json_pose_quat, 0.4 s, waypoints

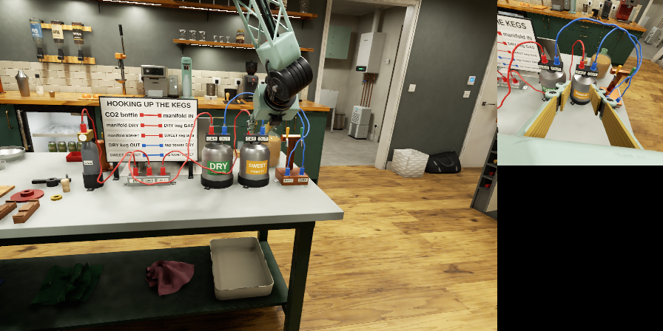R 846 417 289, 0 84 -55, 100 1 1, 50. Camera 613 -580 497, 18 93 -33, 98 -18 5
{"arm": {"position": [0.846, 0.417, 0.289], "rotation": [0.334, -0.618, -0.626, -0.338], "gripper": 0.050}}

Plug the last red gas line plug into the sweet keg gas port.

{"arm": {"position": [0.846, 0.415, 0.288], "rotation": [0.335, -0.621, -0.625, -0.333]}}
